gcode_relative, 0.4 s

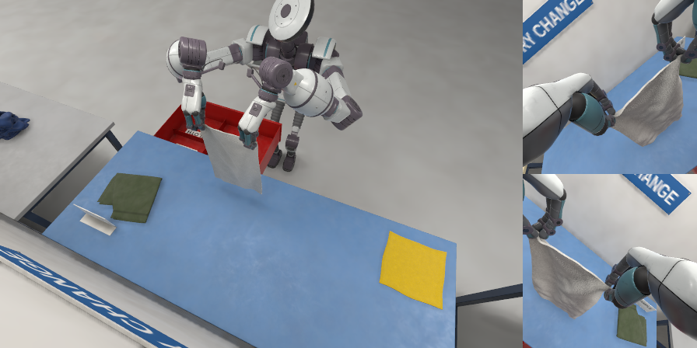R 857 -127 1305, 0 0 -100, 99 14 0, 0, tips 22 51 152, 31 69 154, 7 69 153. L 863 89 1303, 0 0 -100, -98 21 0, 0, tips 22 -51 151, 29 -70 154, 6 -68 152. Base. Camera 1411 348 2011, -50 -21 -84, -36 93 -2

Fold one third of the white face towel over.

M100 (base) 3.9 65.9 -0.1
